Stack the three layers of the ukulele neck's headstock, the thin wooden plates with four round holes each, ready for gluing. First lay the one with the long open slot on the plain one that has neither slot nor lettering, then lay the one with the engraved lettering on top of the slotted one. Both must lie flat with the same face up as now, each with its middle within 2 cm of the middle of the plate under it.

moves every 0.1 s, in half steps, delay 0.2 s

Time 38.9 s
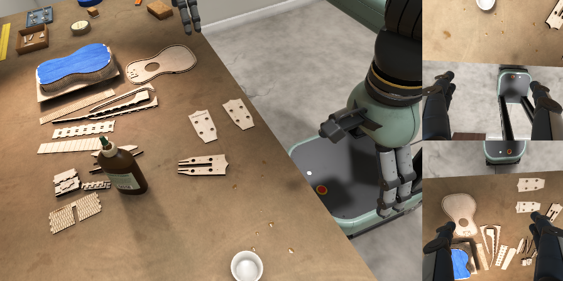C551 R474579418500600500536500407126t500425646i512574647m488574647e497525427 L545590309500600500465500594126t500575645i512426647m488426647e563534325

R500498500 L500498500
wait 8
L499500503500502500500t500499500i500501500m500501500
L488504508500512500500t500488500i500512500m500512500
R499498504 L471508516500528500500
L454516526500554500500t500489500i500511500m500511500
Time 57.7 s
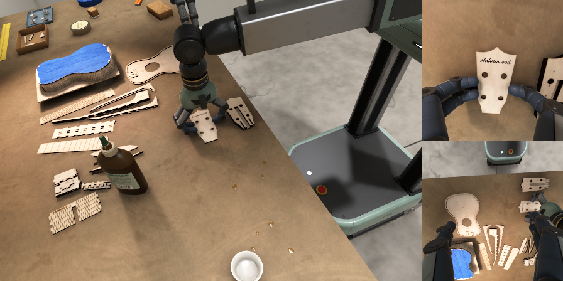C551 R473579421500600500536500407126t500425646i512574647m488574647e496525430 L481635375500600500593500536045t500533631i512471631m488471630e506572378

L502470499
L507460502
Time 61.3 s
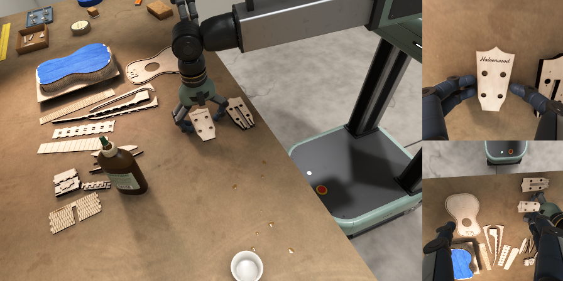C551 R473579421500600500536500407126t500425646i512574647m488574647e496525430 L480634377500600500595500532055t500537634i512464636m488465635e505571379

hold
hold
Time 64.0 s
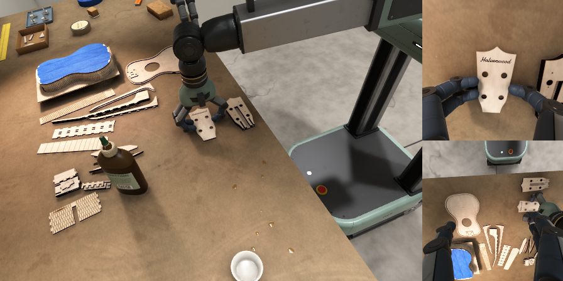C551 R473579421500600500536500407126t500425646i512574647m488574647e496525430 L480634377499600500595501532045t500533631i512471631m488472631e505571379

L521456506499496498500t500494497i500505498
L532460508500494500500
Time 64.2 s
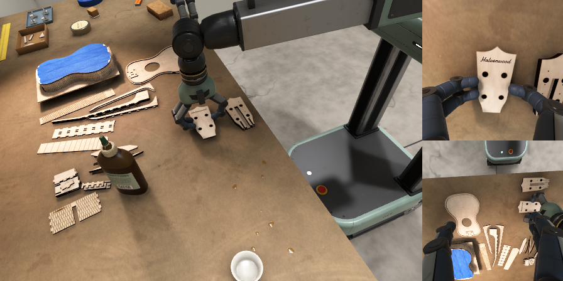C551 R473579421500600500536500407126t500425646i512574647m488574647e496525430 L480632377499600500595501532045t500533631i512471631m488472631e505569379

L542470512500492500500
L549480514500490500500
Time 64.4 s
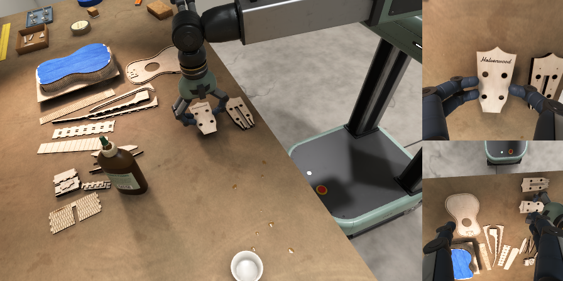C551 R473579421500600500536500407126t500425646i512574647m488574647e496525430 L482628377500600500594500533045t500533631i512471631m488472631e508565380

L549488514500490500500
L544494511500492500500
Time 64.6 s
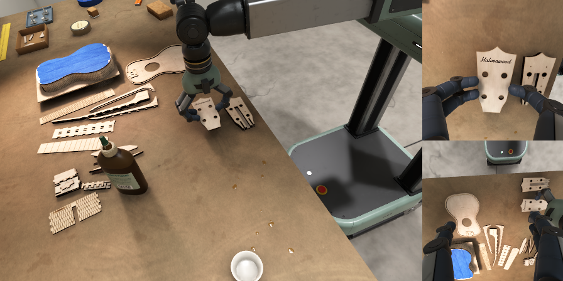C551 R473579421500600500536500407126t500425646i512574647m488574647e496525430 L484626378500600500594501535045t500533631i512471631m488472631e510564381

L532498508
hold
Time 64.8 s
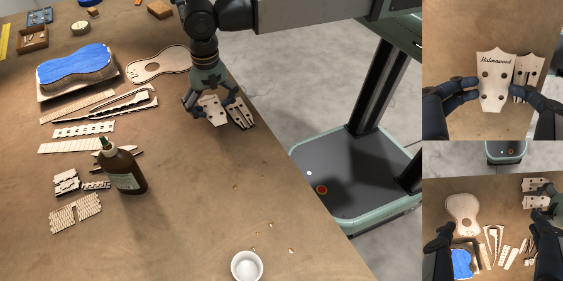C551 R473579421500600500536500407126t500425646i512574647m488574647e496525430 L489625379500600499592501538045t500533631i512471631m488472631e516563382

hold
Lt500494498m500505498
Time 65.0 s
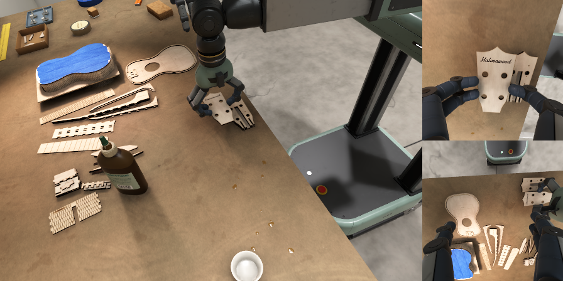C551 R473579421500600500536500407126t500425646i512574647m488574647e496525430 L492625380499600499592501539045t500533631i512471631m488472631e517563382

hold
hold
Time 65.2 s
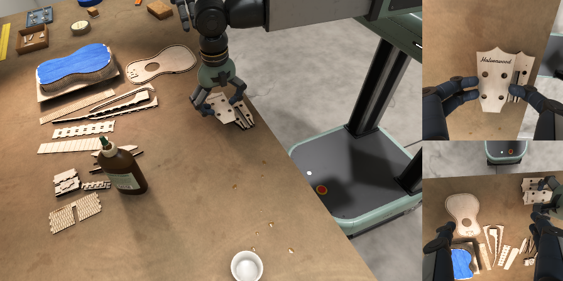C551 R473579421500600500536500407126t500425646i512574647m488574647e496525430 L492625380500600499592501539045t500533631i512471631m488472631e518563383

L514500504502500499500
L528504508
L544508513
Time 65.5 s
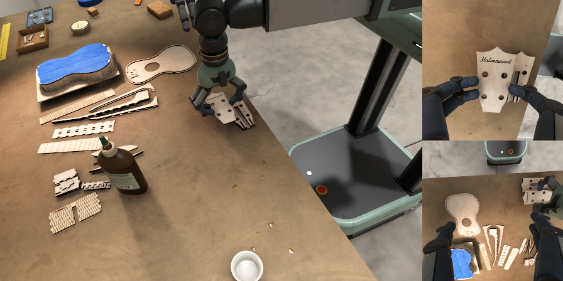C551 R473579421500600500536500407126t500425646i512574647m488574647e496525430 L492625380500600500592500539045t500533631i512471631m488472631e518563383

L553512514
L551516515
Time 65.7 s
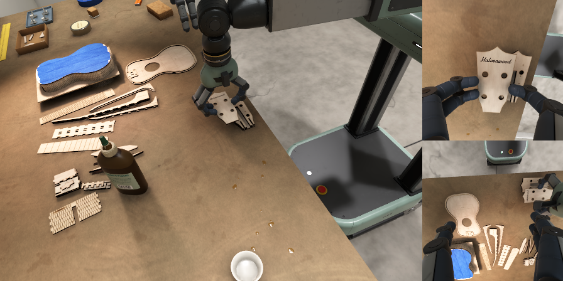C551 R473579421500600500536500407126t500425646i512574647m488574647e496525430 L495625381500600500592500539045t500533631i512471631m488472631e519563383

L544520513
L530524509
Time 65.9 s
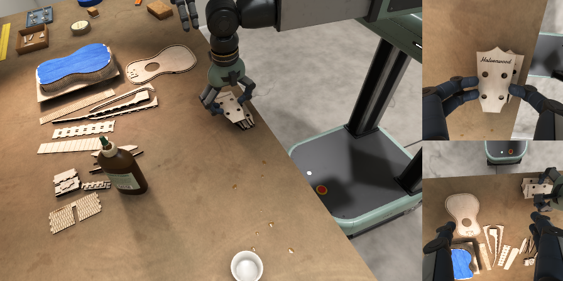C551 R473579421500600500536500407126t500425646i512574647m488574647e496525430 L499627382500600500592500539045t500533631i512471631m488472631e523564384

L518526505
L509522501
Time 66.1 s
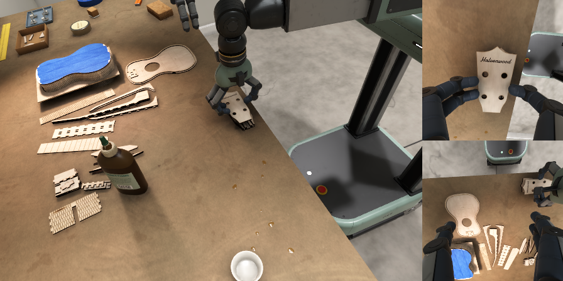C551 R473579421500600500536500407126t500425646i512574647m488574647e496525430 L503629383500600500592500539045t500533631i512471631m488472631e528566385

L503514501
L500506500
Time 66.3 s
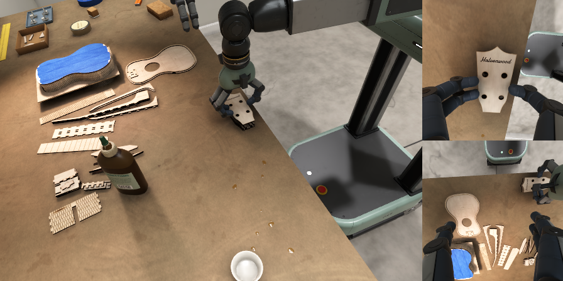C551 R473579421500600500536500407126t500425646i512574647m488574647e496525430 L504631384500600500592500539045t500533631i512471631m488472631e529567385

L500502500
hold
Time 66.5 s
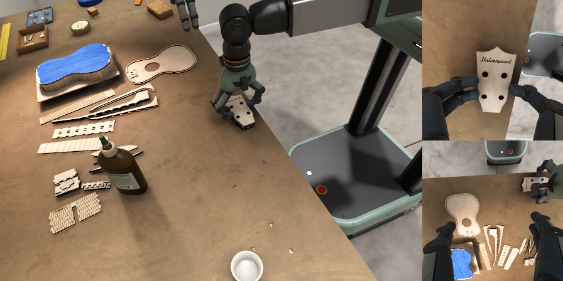C551 R473579421500600500536500407126t500425646i512574647m488574647e496525430 L504632384500600500592500539045t500533631i512471631m488472631e529568385

hold
L502494499t500496499i500504499m500504499
L500490500t500499500i500501500m500501500
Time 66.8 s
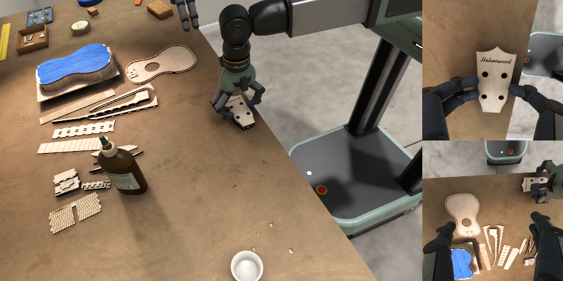C551 R473579421500600500536500407126t500425646i512574647m488574647e496525430 L504632384500600500592500539045t500533631i512471631m488472631e529569385

L500482500t500501501i500499500m500499500
L500476500t500503505i500496500m500496500
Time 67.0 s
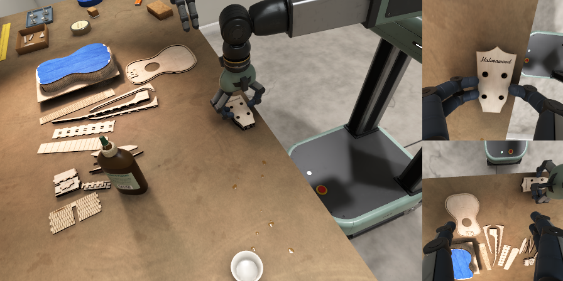C551 R473579421500600500536500407126t500425646i512574647m488574647e496525430 L504632384500600500592500539045t500534631i512471631m488472631e529569385

L502466499t500505507i500494503m500494502
L501456497t500512513i500483516m500483516
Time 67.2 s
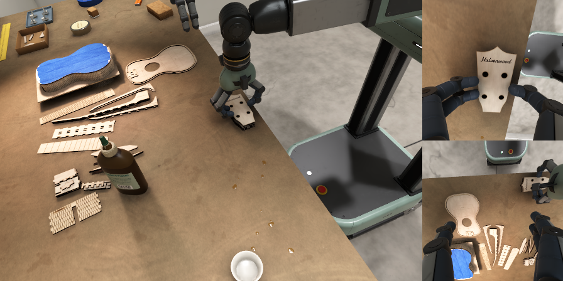C551 R473579421500600500536500407126t500425646i512574647m488574647e496525430 L504631384500600500592500539045t500534632i512471631m488472631e529568385

L501448496t500520510i500477515m500477515
L501440491t500515507m500481511
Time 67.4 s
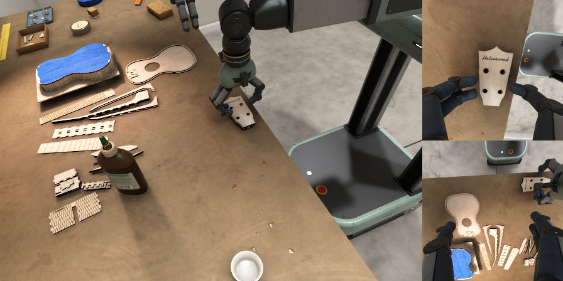C551 R473579421500600500536500407126t500425646i512574647m488574647e496525430 L504628384500600500592500539053t500537637i512467632m488468632e529566385

L501434485499500498500t500509502i500491503
L501430479
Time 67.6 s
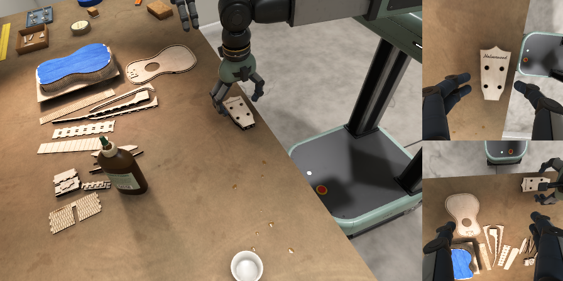C551 R473579421500600500536500407126t500425646i512574647m488574647e496525430 L504624383500600500592500539081t500550645i512451645m488452645e530563385

L503428472
L504428467
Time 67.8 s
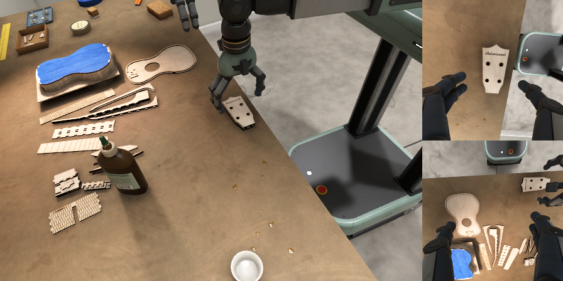C551 R473579421500600500536500407126t500425646i512574647m488574647e496525430 L505618382500600500592500539092t500555646i512446646m488446646e530559384

L505430465
L505434463
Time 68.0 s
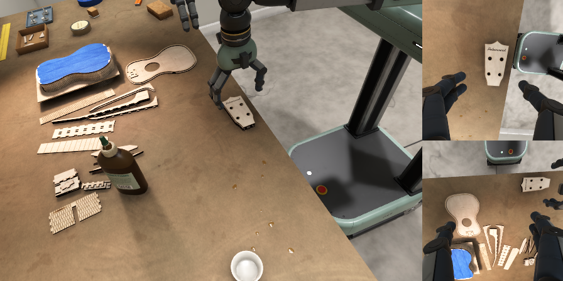C551 R473579421500600500536500407126t500425646i512574647m488574647e496525430 L505613380501600500592499539092t500555646i512446646m488446646e529554383

L504442467
L504454473
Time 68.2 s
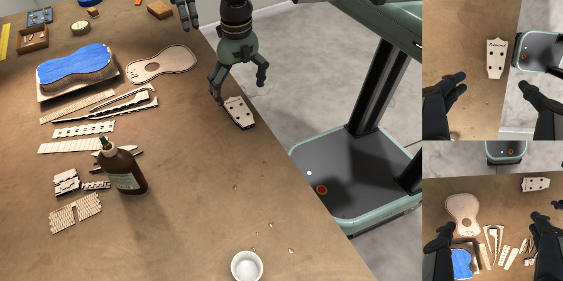C551 R473579421500600500536500407126t500425646i512574647m488574647e496525430 L505605376500600500592500539092t500555646i512446646m488446646e530547379

L501472483
L501486491
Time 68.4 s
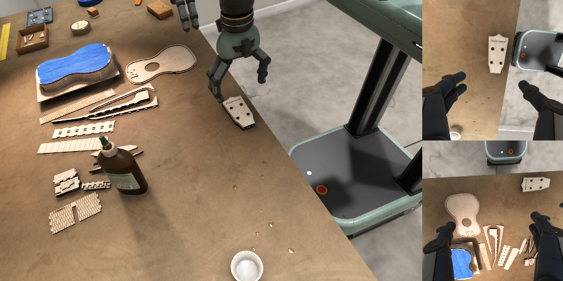C551 R473579421500600500536500407126t500425646i512574647m488574647e496525430 L505602374501600500592499539092t500555646i512446646m488446646e530545378

hold
hold
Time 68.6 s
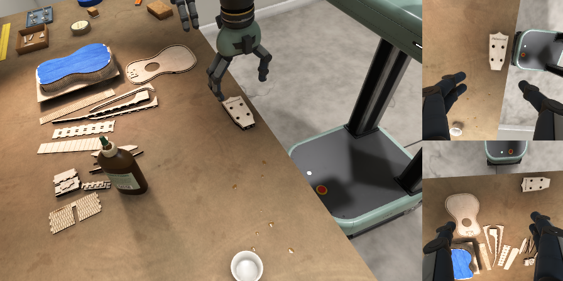C551 R473579421500600500536500407126t500425646i512574647m488574647e496525430 L506600373501600500592499539092t500555646i512446646m488446646e530543376

hold
hold
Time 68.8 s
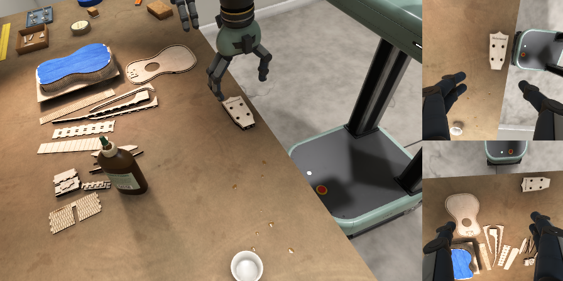C551 R473579421500600500536500407126t500425646i512574647m488574647e496525430 L506600372501600500592499539092t500555646i512446646m488446646e530542376

hold
hold
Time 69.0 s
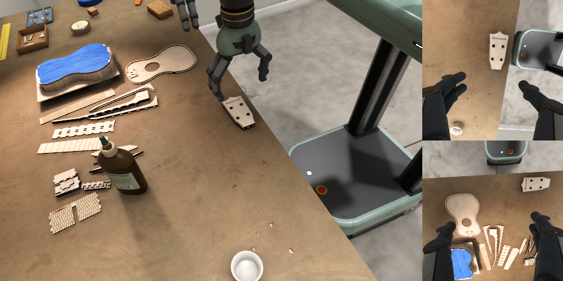C551 R473579421500600500536500407126t500425646i512574647m488574647e496525430 L506600372501600500592499539092t500555646i512446646m488446646e530542376

hold
hold
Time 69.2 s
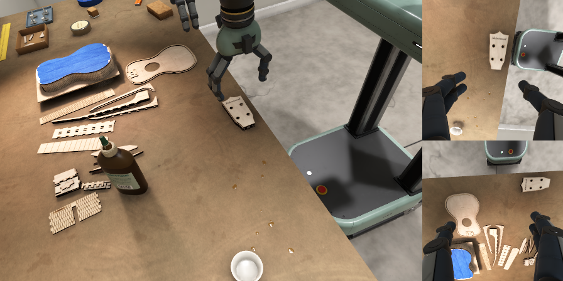C551 R473579421500600500536500407126t500425646i512574647m488574647e496525430 L506600372501600500592499539092t500555646i512446646m488446646e530542376

hold
hold
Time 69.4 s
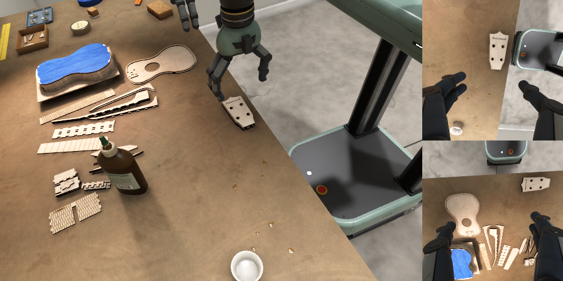C551 R473579421500600500536500407126t500425646i512574647m488574647e496525430 L506600372501600500592499539092t500555646i512446646m488446646e530542376

done
